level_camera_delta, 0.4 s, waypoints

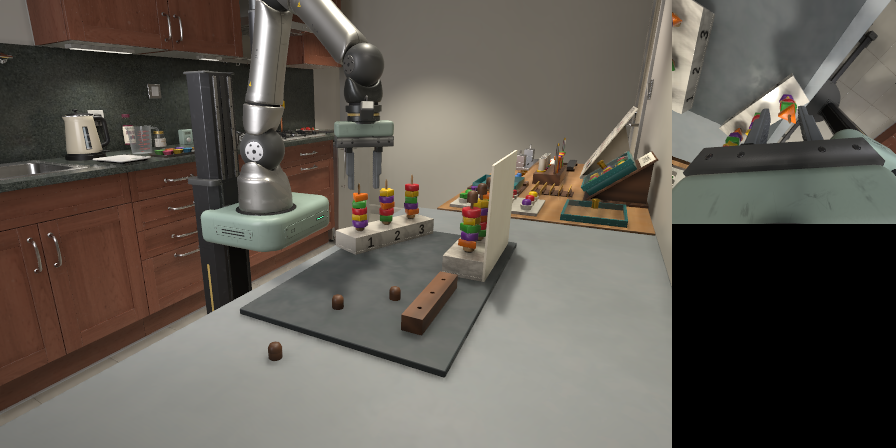R 53 162 846, 0 100 0, -100 0 -10, 40. Base. Camera 314, 0 28 96, 100 2 0

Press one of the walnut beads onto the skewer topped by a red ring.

R504502468
